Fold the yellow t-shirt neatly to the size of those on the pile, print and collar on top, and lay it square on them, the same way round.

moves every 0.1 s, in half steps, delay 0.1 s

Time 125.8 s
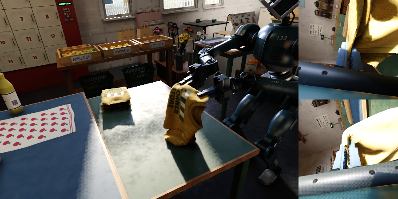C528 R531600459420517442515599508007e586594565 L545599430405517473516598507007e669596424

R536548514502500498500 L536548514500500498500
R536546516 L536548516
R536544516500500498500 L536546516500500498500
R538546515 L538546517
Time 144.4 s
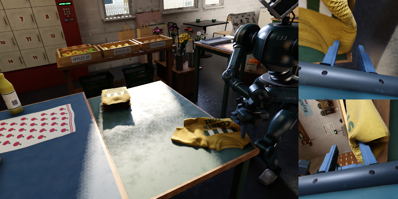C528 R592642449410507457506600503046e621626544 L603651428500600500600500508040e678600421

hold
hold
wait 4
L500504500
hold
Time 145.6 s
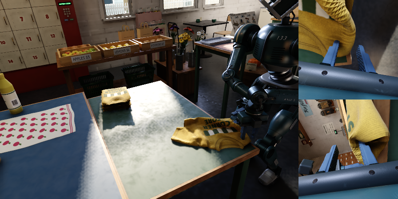C528 R592642449410507457506600503046e621626544 L604653429500600500600500507040e678601421

L500506500
L500506500
L500506500500500498497
L498504500
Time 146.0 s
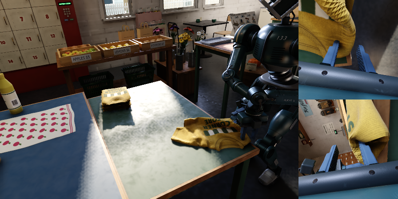C528 R592642449410507457506600503046e621626544 L603654429500600500600500507039e678601421

L498502500500502500496
L496504501
L496504501500500500495
L496504501
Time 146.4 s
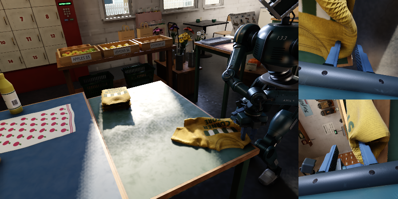C528 R593642449410507457506600503046e621626544 L603654428500600500600500506032e678601422

L496504499500500498496
L496504499
L496504499500500500496
L496504499
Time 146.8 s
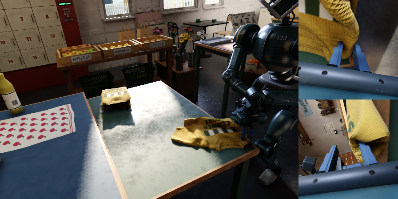C528 R593642449410507457506600503046e621626544 L602654428500600500600500506024e677601422

L498506502500500498496
L496504501
L496504499500500500496
L496506499500500500500
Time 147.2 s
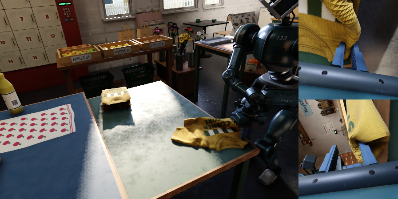C528 R593642449410507457506600503046e621626544 L601654428500600500600500506016e676601422

L496506499500500498496
L496504501
L496504501500500500497
hold
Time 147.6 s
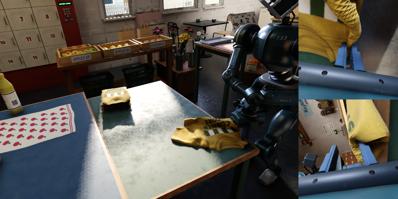C528 R593642449410507457506600503046e621626544 L600654428500600500600500506009e675601423

L498506500
hold
L498504500
L500504500500500500490
hold
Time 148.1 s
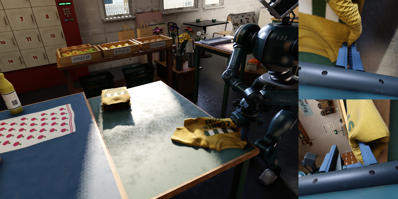C528 R593642449410507457506600503046e621626544 L599654428500600500600500506006e674601423

hold
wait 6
R497500504 L499504504500498498500
R494500509 L499502508
R493502515 L500502512500496500500
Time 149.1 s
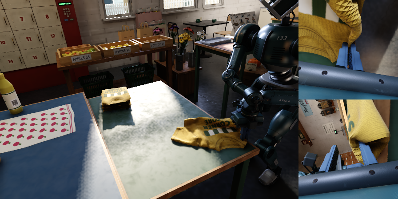C528 R592642450410507457506600503046e621626545 L599654428500600500600500507005e674601423

R493502519 L499500516500496500500
R490502523 L500498520502494500500
R487502528 L500498524502492500500
R485502530 L499498526500490500500
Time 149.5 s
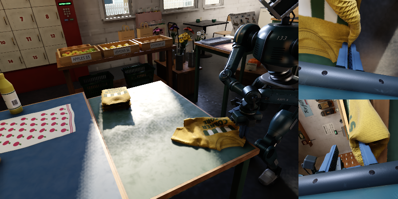C528 R590643454410507457506600503046e618628549 L599654432500600500599500511005e674602423

R485502530 L497500528500490500500
R487502530 L497500526500490498500
R487502530e477500526 L497500526500490498500
R487502530 L497500528500488500500
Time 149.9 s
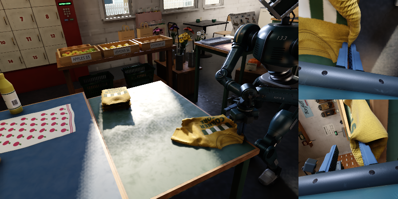C528 R587643461410507457506600503046e614629555 L599653438501600500598499519005e673603424

R487502530 L497500526500488500500
R487502530 L497500528500490500500
R485502530 L497500528502490500500
R487502530 L497500528502490500500
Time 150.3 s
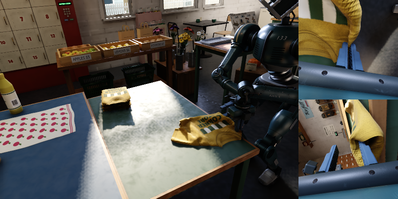C528 R585644467410507457506600503046e610630561 L598653443501600500597499526005e671604426

R487502530 L497500528500490500500
R487502530 L497500530500488500500
R487502530 L497500530500488500500
R487502530 L497500528500490500500
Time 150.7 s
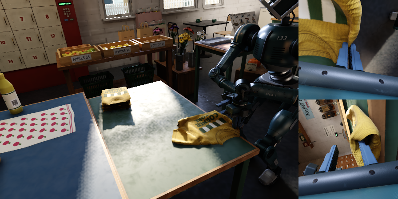C528 R581644474410507457506600503046e607630568 L598653451500600500594499535005e669605428

R487502530 L497500528500490500500
R487502526 L497500526500490500500
R490500521e487494518 L496500522500492500500
R493500515 L497500516
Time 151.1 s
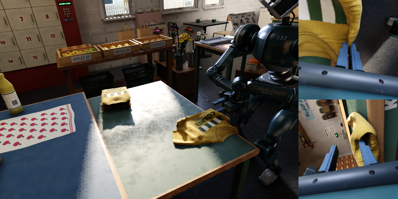C528 R579645481410507457506600503046e604631575 L597653456500600500591500541005e667606430

R496500510 L498500512500496500500
R503502507 L499494506
R511502508 L498488500500500502500
R519502509 L494478497499500506500
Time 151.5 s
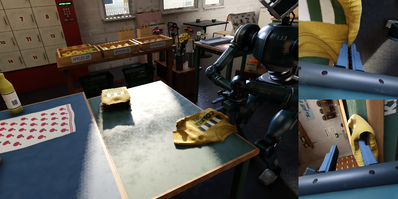C528 R579645483410507457506600503046e603630577 L597653459500600500590500544005e666607431

R523502510 L492472499497500506500
R524500512 L490468498497500506500
R524500512500500500503 L488464500497500508500
R524502512 L487464502497500508500
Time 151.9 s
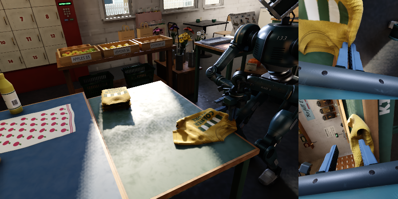C528 R584645485410507457506600503046e604631578 L595646458496600498590505543005e665605430

R524502512 L489464504497500506500
R524502512 L487466506497500506500
R524502512 L484466507
R521502510 L484468509497498504500
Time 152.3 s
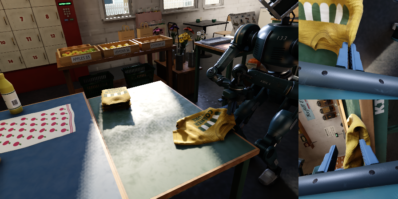C528 R589645488410507457506600503049e606633579 L592638459491600496590510543005e663602430

R513500506 L484468511497498504500
L481470515499500504500
R502500500 L479470517499500504500
L478472519497500504500
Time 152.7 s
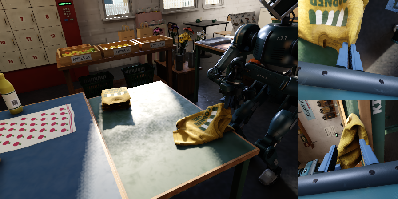C528 R592645489410507457506600503049e607634580 L588631462488599495589513543005e659599432

L477472518497500504500e476474512
L478476519499500504500e481470507
L481478517499500504500e485468503
L485484514
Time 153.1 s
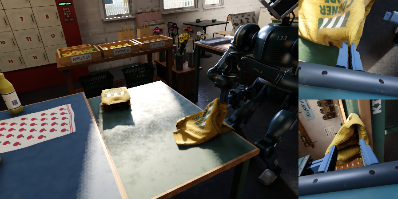C528 R592645489410507457506600503049e607634580 L583626466486599493589516543005e654594434

L490488510500500502500
L495496505
hold
hold
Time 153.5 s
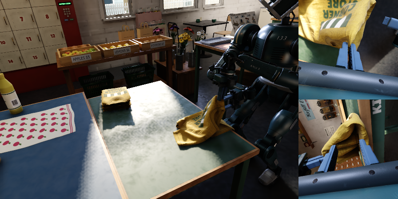C528 R592645489410507457506600503049e607634580 L581624468485599493589517543005e652591435

L500500500
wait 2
R503502494
R507504485500500498500e503498482
R510508475
R512510468500500498500
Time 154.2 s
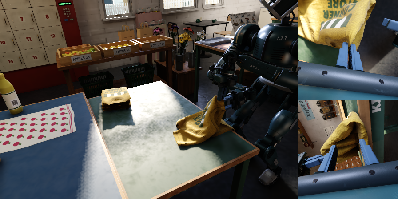C528 R592646488410508457507600503049e607634578 L581624468485599493589517543005e652591435

R514512464503500496500
R517510462503500494500
R517512462
R515512462503500496500
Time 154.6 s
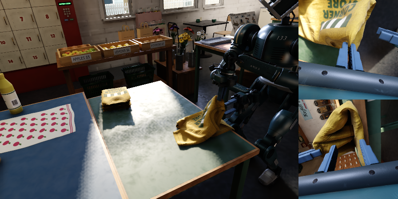C528 R595648480410511457509599505049e611635571 L581624468485599493589517543005e652591435

R515512462503500496500
R515512462501500496500
R517512462501498496500e518494465
R517510462503498494500
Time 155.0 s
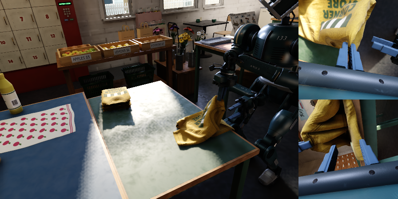C528 R599651471410513457512599506049e617636563 L581624468485599493589517543005e652591435

R514510464
R514510468501500496500
R511508473
R507506483500500498500
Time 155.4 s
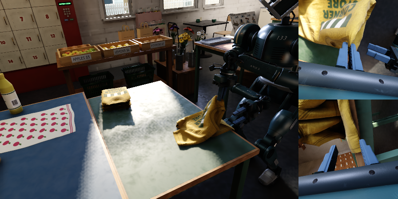C528 R602653464411516457514599507049e621634556 L581624468485599493589517543005e652591435

R503504492
hold
hold
R502502498502500500504
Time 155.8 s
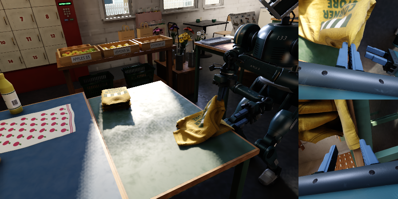C528 R603654461411517457516599507049e623634554 L581624468485599493589517543005e652591435

R502506498502500500510
R503508496
R501510494498500500507
R501512492
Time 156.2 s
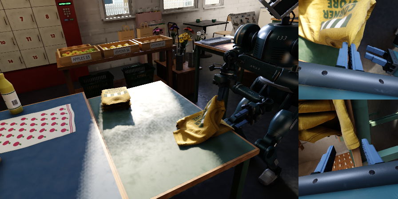C528 R603655461411517457515598508063e624634553 L581624468485599493589517543005e652591435

R499512494500500500508
R499508494
R497506493
R493504493
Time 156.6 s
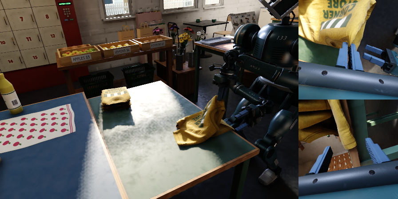C528 R603657459411517457516599507074e625634552 L581624468485599493589517543005e652591435

R489502492
R488500490
R484500489
R478500488
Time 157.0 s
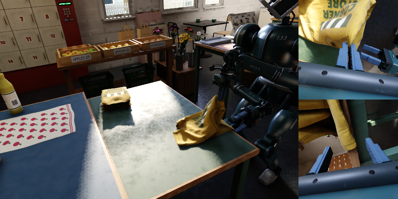C528 R601658457411517458515599507074e625633550 L581624468485599493589517543005e652591435

R476500486
R476500486
R476500488
R479500490
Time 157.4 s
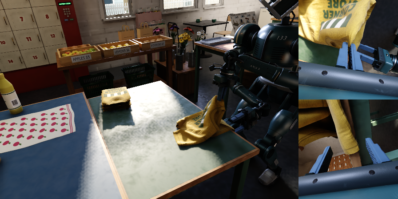C528 R595658454411517458516599507074e625631548 L581624468485599493589517543005e652591435

R487500494500500500493
R492498497
R498496500500498500487
R502494500
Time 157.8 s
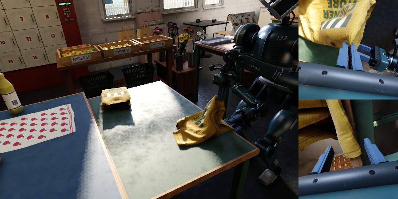C528 R593658453411517458516599507067e624630547 L581624468485599493589517543005e652591435

R502494500500500500491
R500494500
R500494500500500500492
R500496502
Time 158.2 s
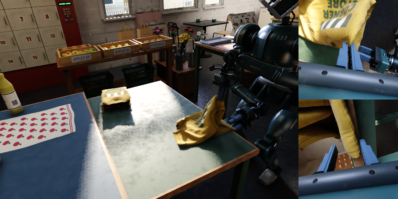C528 R593656453411517457516598507050e624630548 L581624468485599493589517543005e652591435

R502496500500500500491
R502496500
R500494500500500500491
R500494502
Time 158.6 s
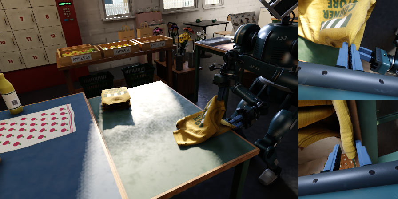C528 R593655453411517457516598507029e623630548 L581624468485599493589517543005e652591435

R500496500500500500492
R500496500
R502494500500500500492
hold
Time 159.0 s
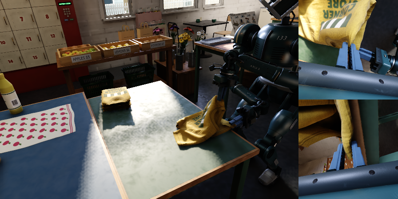C528 R593654453411517457516598507017e623630548 L581624468485599493589517543005e652591435

R500496500
R500494500500500500495
hold
R500498500
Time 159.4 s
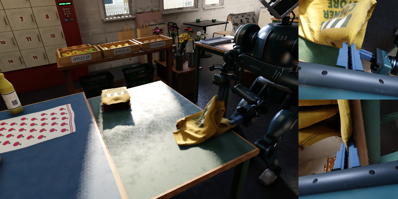C528 R593653453411517457516598507005e623630548 L581624468485599493589517543005e652591435

hold
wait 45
R500498500504500501500e494494497 L500496502500500502500
R500498500506500503500e492494497 L497494504497500504500
R500498500508498503500 L495490503497500506500
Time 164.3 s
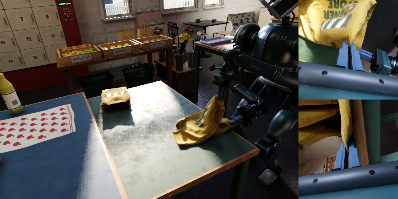C528 R593653453411518457515598509005e622630548 L581623468484598493589518543005e652591435

R500498502510498504500 L495486505497500506500
R500496502513498506500 L493482507497500508500
R500496502515498507500 L492480509496500510500
R499496504517496507500 L492476509494500511500
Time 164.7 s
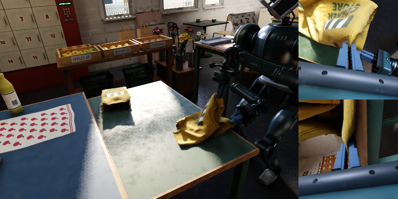C528 R593652454411518457511598517005e621629548 L580620469479597490588523542005e652590436

R497496504519496509500 L492474509494500513500
R495496505521496510500 L490472510494500513500
R495496505521496510500 L490470510494500513500
R497496508520496512500 L492468511494500513500
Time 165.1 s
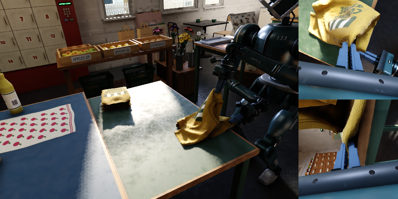C528 R593651454411518457504595532005e619628548 L578614471470594486585533541005e651588436

R496496510521496510500 L492468509494500513500
R494496509523496510500 L493466507494500513500
R495496507523496510500 L495466507494500513500
R494496509521496510500 L495464505494500513500
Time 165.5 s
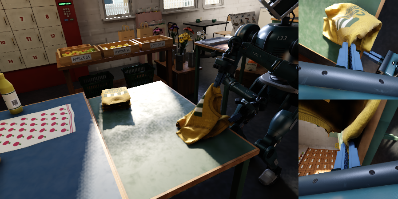C528 R592650456411518457495588547005e616627550 L576607473461590481581544539005e650585436

R494496509521496510500 L495466505494500513500
R494496509522496512500 L495464503494500513500
R494496511526494513500 L497464504494500513500
R492496513526494513500 L498462502493500515500
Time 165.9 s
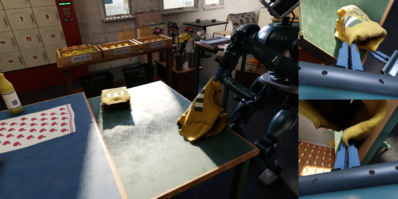C528 R591649458411517457486578561005e613626551 L575599474452585477576553536005e650582436

R492496513526496513500e479484504 L498462502493500515500
R492496513528496513500 L500462500494500513500
R491498517528494513500 L500462500494500513500
R489498518528494513500 L500458502494500513500
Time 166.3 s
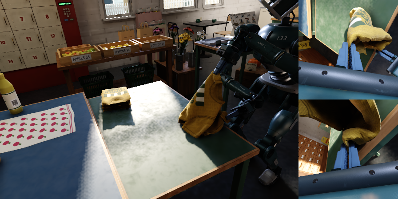C528 R589649461411518457476562575005e609623552 L575591474443578473570563534005e650579436

R489496518526494513500 L500458500494498513500
R486496520526496513500 L500458500494500513500
R486498520528496513500 L500458500494500513500
R486498522528494513500 L500456500494500513500
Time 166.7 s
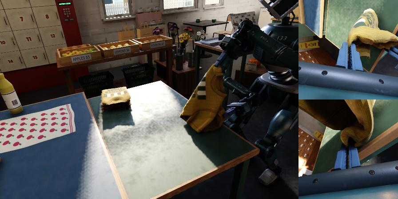C528 R586648466411518458468543585005e604620555 L575582475436570469563571530005e650575436

R486496522526494513500 L500456500494500513500
R486496524526496513500 L500456500494500513500
R486498522524496512500 L500458500494500513500
R486500520522496512500 L500462500494500513500e505480497
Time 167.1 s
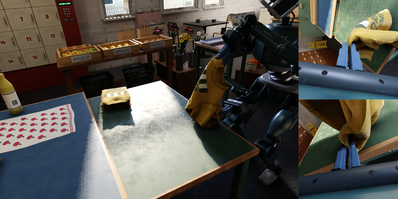C528 R583647471411518458461521590005e600617559 L575572474430562466556578527005e650571436

R487498518521496510500 L500466498494500511500e504478499
R489498516517496507500 L500470498497500508500
R491500515515496507500 L500476500497500506500
R492498511511498506500 L500482500497500506500
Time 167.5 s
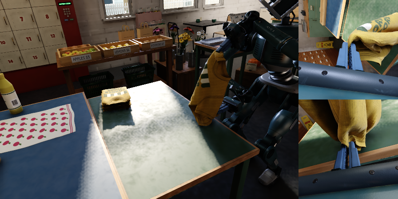C528 R580647475411518457457505590005e596614562 L575565474425556464550583524005e651567435

R497498508508500503500 L500486500499500506500
L500492500
hold
hold
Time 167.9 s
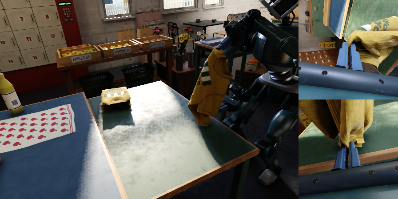C528 R579647476411518458457500590005e595613563 L575563474424553463548585524005e651566435

hold
hold
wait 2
R495500503504498501500 L501496496
R491498507506498503500 L501494492
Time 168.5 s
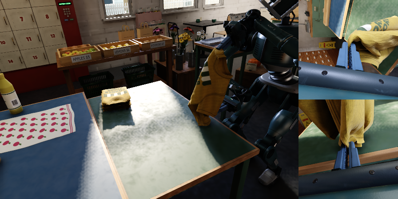C528 R579647476411518458457500590005e595613563 L575563474424553463548585524005e651566435

R486496510508498503500 L500492488
R486492512510498504500 L501492484
R483488515513498506500 L501492482
R480488519515498507500 L502490478
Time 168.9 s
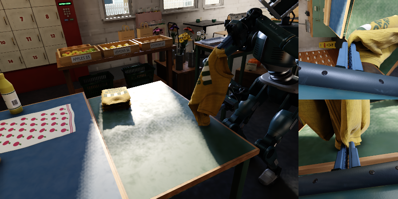C528 R576646479411518457455493589005e593611565 L575561471424553464548585524005e652565434

R477484524517496507500 L503490474
R475480526519496507500e476466522 L503490472
R473476528521496508500e475462524 L504490468
R470476529521496508500e477462528 L502492466
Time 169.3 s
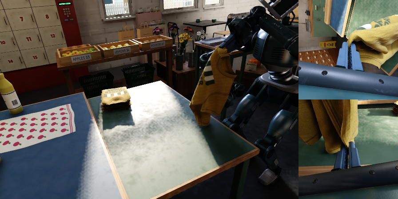C528 R572642483411518457454480587005e588606569 L576559466424554463548584524005e655565432

R469474529523496510500 L502494466498500500500
R469470529523496510500 L502496468
R471470527523496510500 L502496468
R470466529523494510500 L502498468
